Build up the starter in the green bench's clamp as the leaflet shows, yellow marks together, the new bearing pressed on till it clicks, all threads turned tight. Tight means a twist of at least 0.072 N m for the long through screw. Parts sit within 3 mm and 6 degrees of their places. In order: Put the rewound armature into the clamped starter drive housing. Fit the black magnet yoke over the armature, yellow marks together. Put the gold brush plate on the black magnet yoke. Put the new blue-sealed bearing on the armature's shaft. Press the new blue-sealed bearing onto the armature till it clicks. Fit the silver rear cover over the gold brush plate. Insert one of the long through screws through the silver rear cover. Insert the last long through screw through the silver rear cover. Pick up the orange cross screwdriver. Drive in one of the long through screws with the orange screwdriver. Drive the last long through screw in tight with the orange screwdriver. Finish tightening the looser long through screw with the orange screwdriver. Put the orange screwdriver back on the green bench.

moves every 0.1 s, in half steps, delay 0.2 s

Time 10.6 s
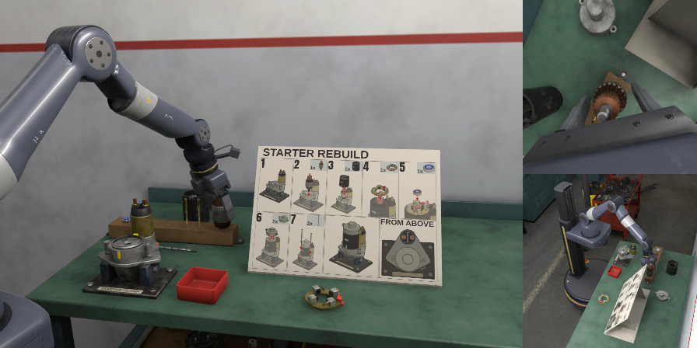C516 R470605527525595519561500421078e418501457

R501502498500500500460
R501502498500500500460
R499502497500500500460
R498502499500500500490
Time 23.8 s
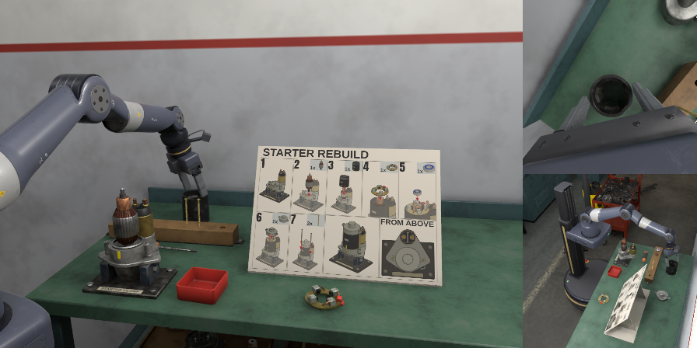C516 R446598565525595520560501420081e406520476

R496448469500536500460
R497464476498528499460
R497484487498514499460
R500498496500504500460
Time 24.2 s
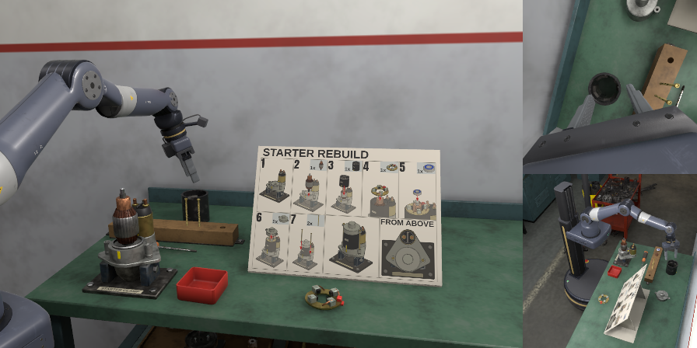C516 R446588560529595512536501407051e404514473

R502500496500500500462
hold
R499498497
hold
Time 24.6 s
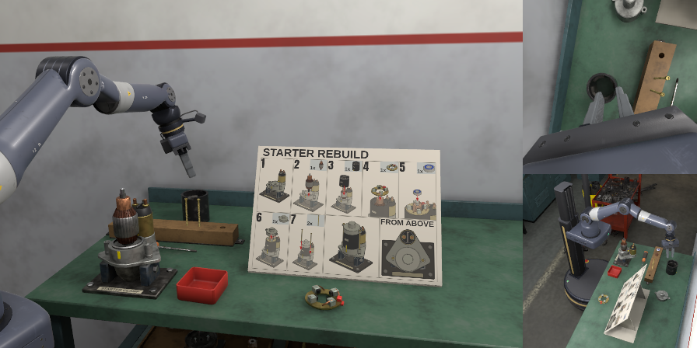C516 R446587559529595511532501405015e404514473

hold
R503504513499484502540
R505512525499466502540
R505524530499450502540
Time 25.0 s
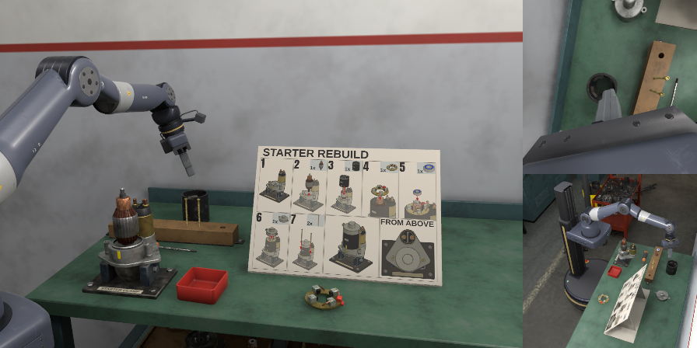C516 R446587559529595511534501406000e404515474

R503532526502438501540
R502536519503442499540
R499534511504454497540
R498528504501474498540
